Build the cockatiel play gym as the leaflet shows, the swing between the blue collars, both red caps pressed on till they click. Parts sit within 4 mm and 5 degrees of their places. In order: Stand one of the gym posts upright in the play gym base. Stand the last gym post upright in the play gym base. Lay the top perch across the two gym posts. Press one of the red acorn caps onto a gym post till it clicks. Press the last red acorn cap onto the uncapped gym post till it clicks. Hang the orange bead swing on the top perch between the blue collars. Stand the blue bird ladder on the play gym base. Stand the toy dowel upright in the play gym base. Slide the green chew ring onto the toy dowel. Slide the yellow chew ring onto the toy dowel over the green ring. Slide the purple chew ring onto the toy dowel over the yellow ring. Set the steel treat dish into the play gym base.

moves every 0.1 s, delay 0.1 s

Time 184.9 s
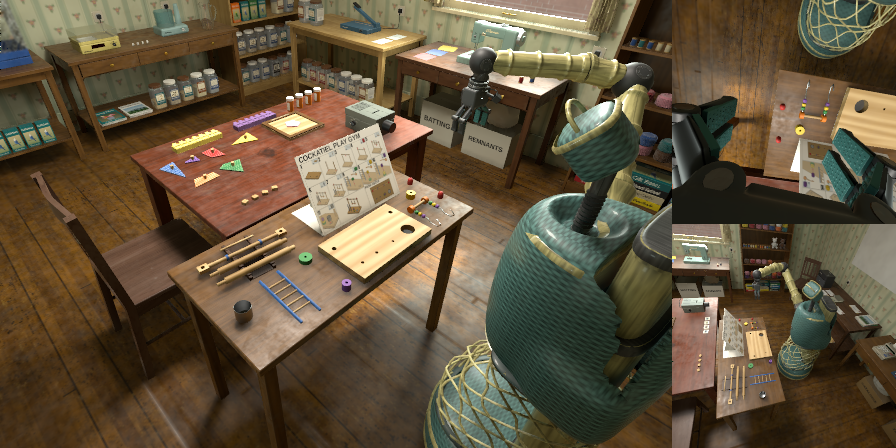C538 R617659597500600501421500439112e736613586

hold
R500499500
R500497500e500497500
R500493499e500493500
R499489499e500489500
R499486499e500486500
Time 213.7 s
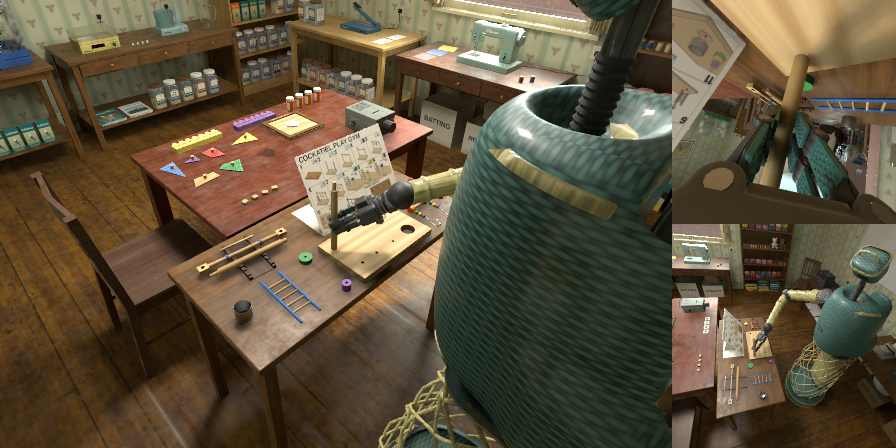C538 R500707517413550500500501400021e665649530

R499499499
hold
hold
hold
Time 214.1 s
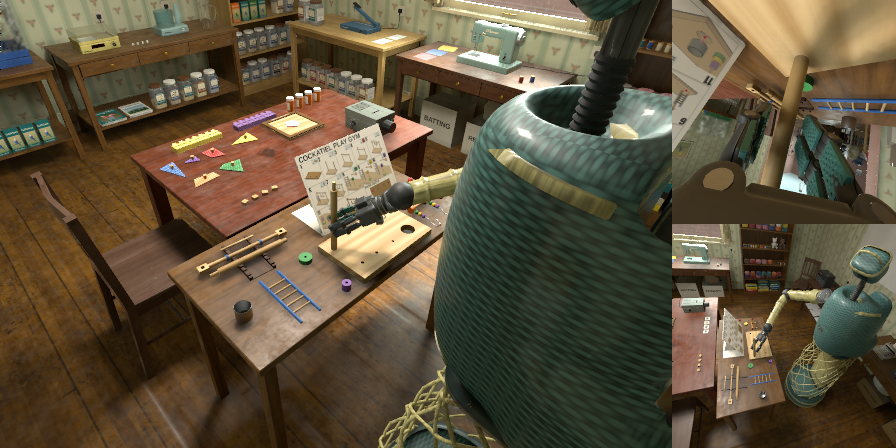C538 R500707517413550500500501400043e665650530

hold
R510494500
R521487499500500499500
R528482497501498495500
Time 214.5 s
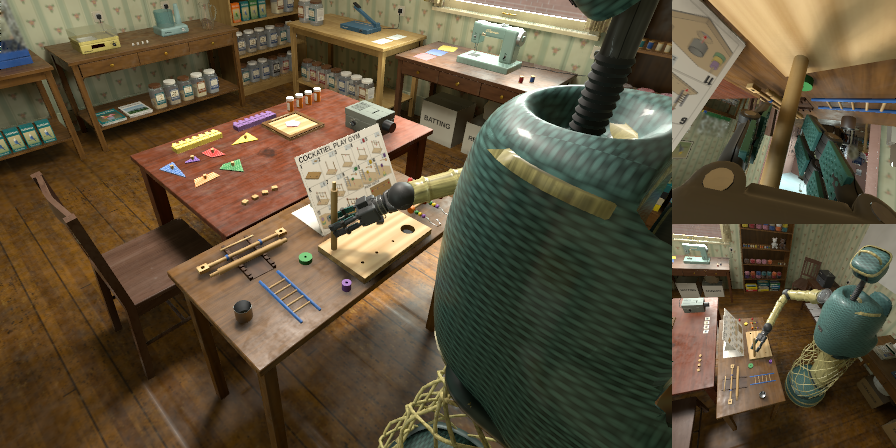C538 R500707517413550500500500400043e667649530

R528480491503495490500
R520481483503492486500
R509484475504491484500
R497489470504491483500
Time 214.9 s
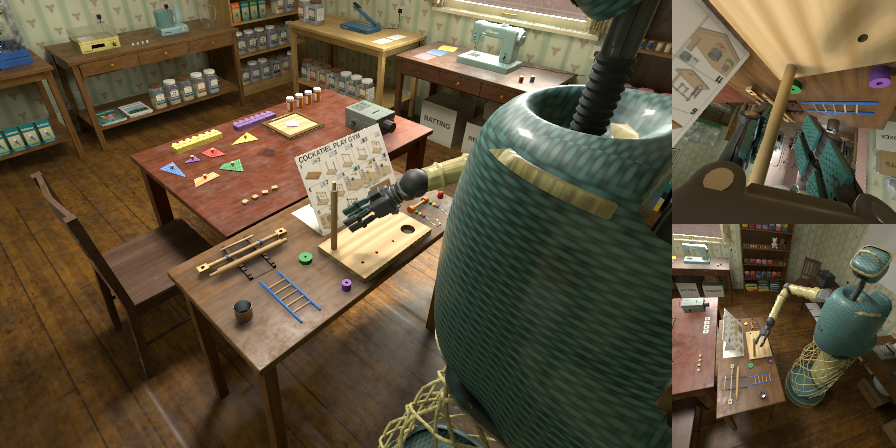C538 R512698514420560497506503400043e673633534

R489494469504491483500e463502515
R482497471505491482500e451509515
R477500474505492482497e441510515
R472501477505492482500e433508515
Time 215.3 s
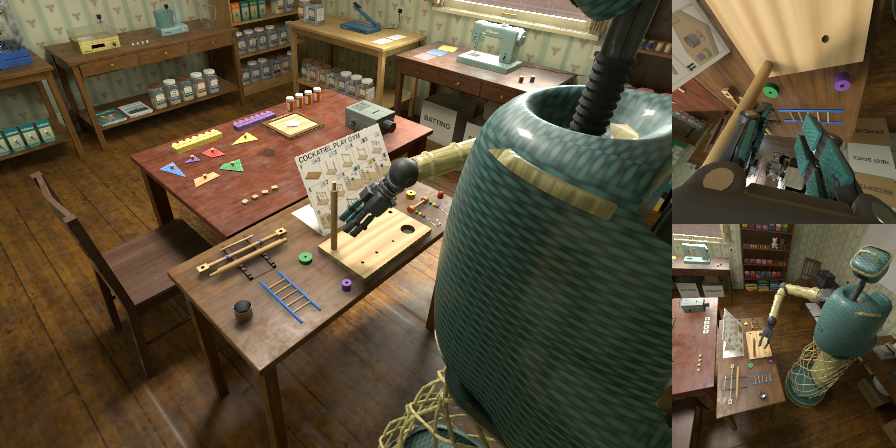C538 R509695502438578493519507402043e658633540

R468503479505493483500e427507512
R464505484506493483500e421505508
R460505487507494482497e417504504
R455504491507495482500e414499500
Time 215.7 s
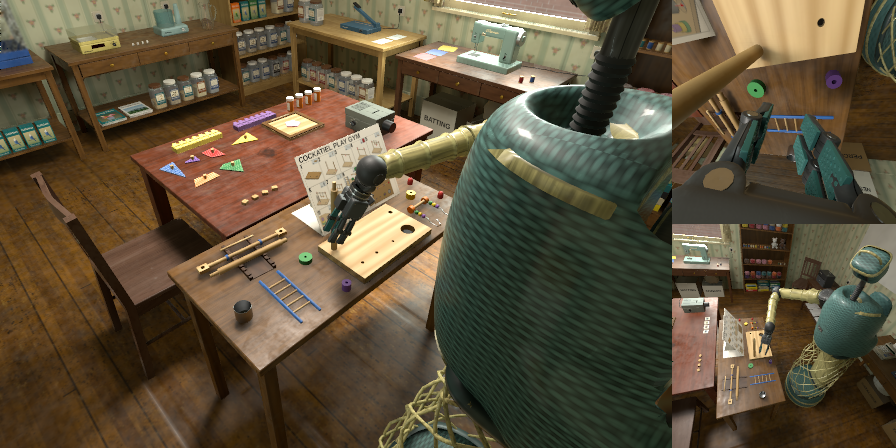C538 R496697494460591495531508405040e629636545

R451503495507495483500e413495495
R448503500508496483500e413492489
R448504503508496483500e416490484
R448506507508496483500e420489479
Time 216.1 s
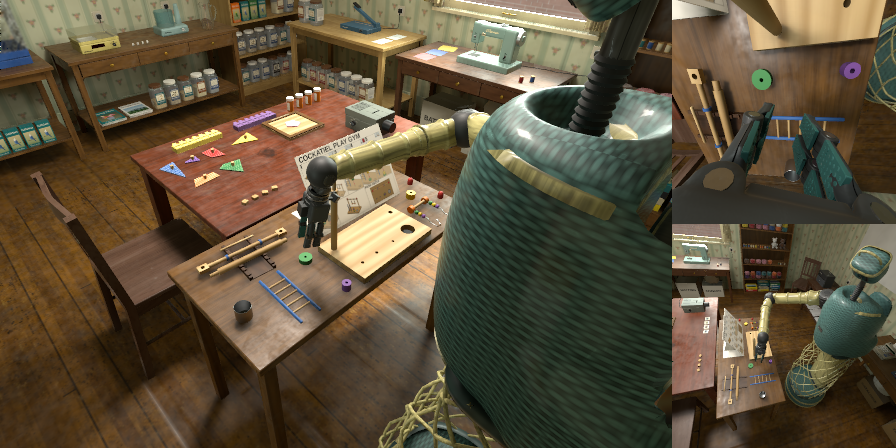C538 R476699492484599503540509409037e593634543

R451508511508496484500e426489475
R453510514508495484500e431491471
R456512516508494484500e435491468
R459516519508493484500e438492464
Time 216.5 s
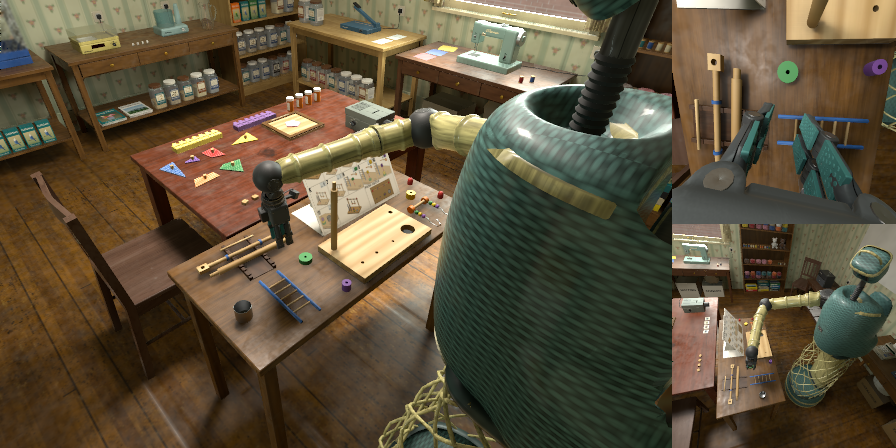C538 R455702497509599513548507413037e561630533

R462517522507493485500e443494461
R464520523507493486500e445499456
R467522522507493487500e449503452
R475521517506493490500e460505458
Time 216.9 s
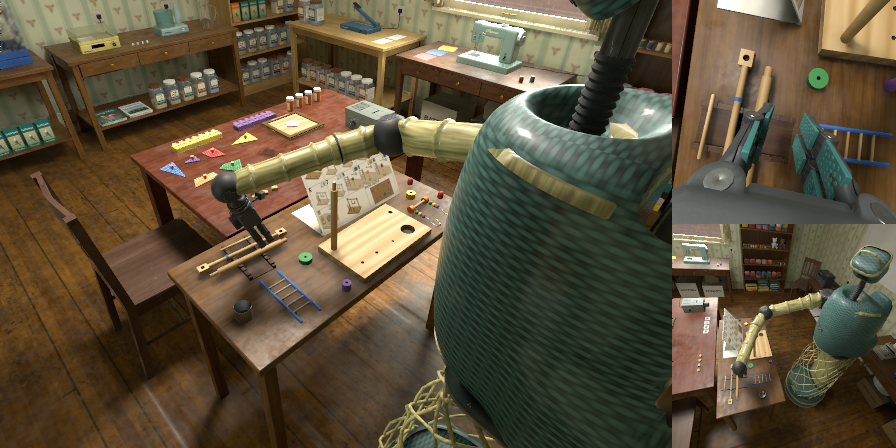C538 R438710506531592524558502418037e535628516

R484517511505495494500e475506469
R493512506
R498508502502499500500
R500505501
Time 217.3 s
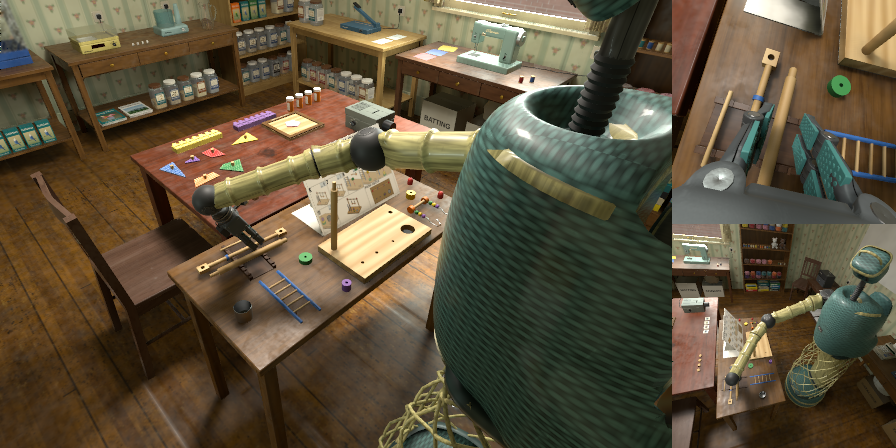C538 R431717511539587531563499422037e522630501

R500503500
hold
hold
hold
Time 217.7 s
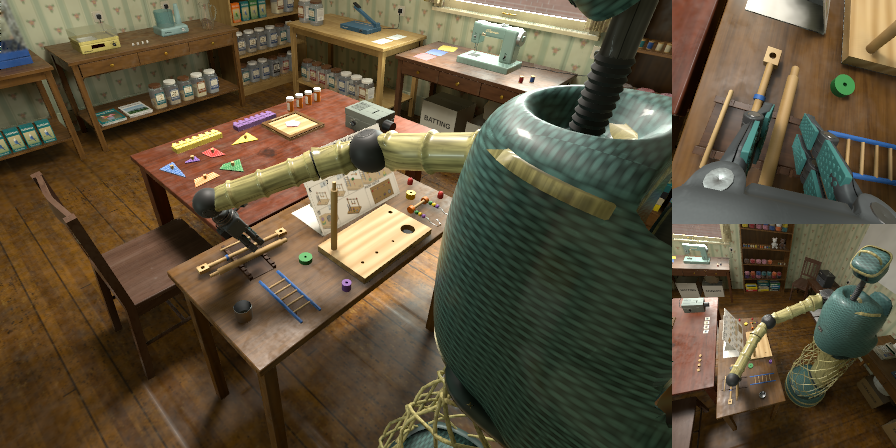C538 R430718511539586532563500423037e522631501

R500511500
R500522500501499500500
R500527500
R500525500e498515489
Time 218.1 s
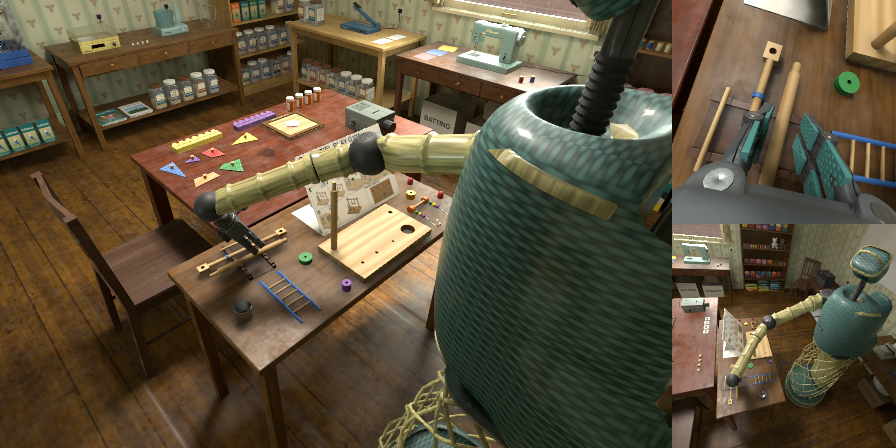C538 R431723511539586532564500423037e521633499

R500519499e499514491
R500513499
R500506500
R500504499
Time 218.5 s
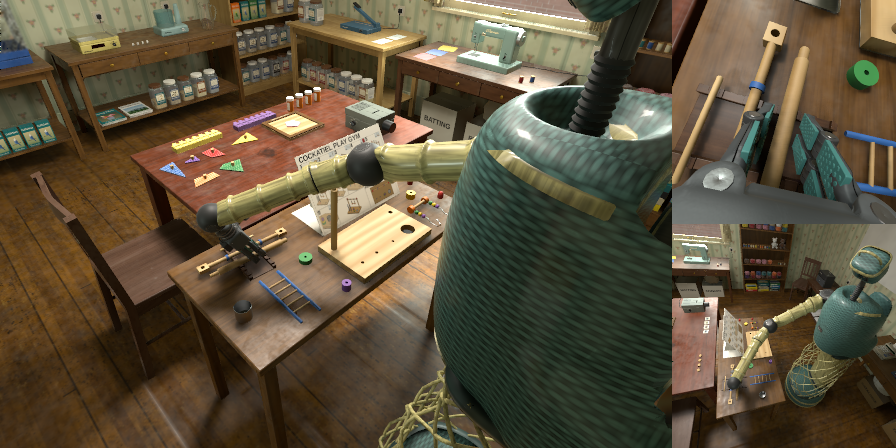C538 R430732511539586533564501423037e520638494

hold
hold
hold
R500501500500500500463
hold
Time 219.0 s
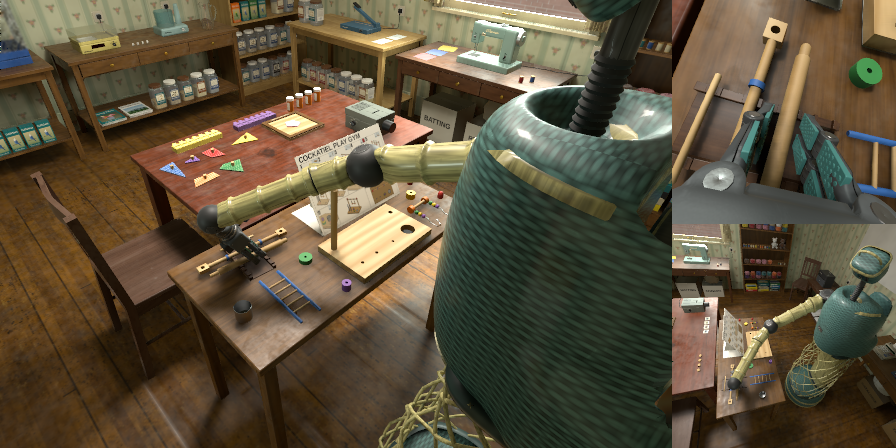C538 R430732511538586533564501423037e520638494

hold
hold
hold
hold
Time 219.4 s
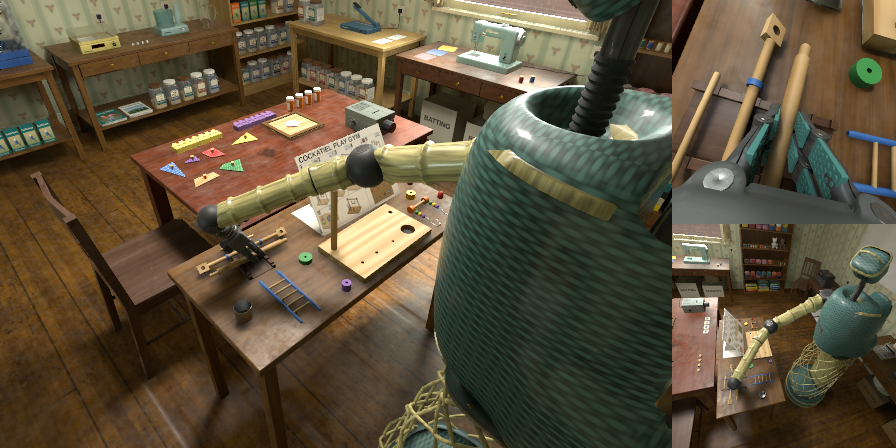C538 R430732511539586533564501423020e520638494

hold
hold
hold
R502489501499501502500
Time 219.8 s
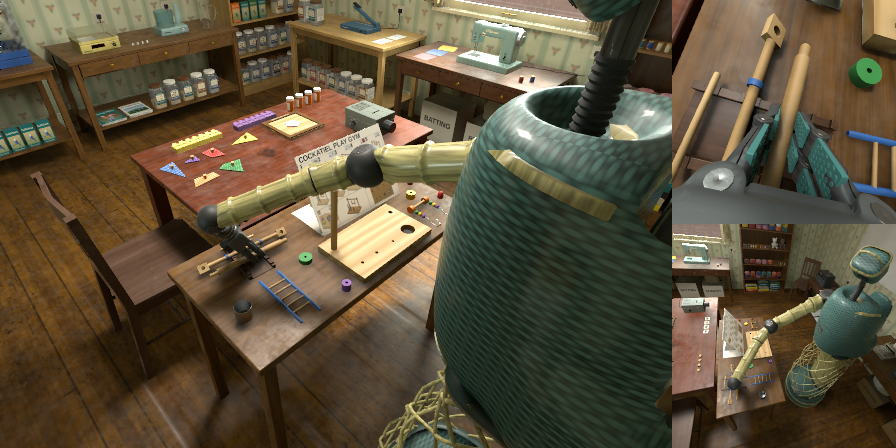C538 R430732511539586533564501423020e520639494

R505476503499502503500
R515468510496504507500
R525466514494506510500
R534467520493508512500
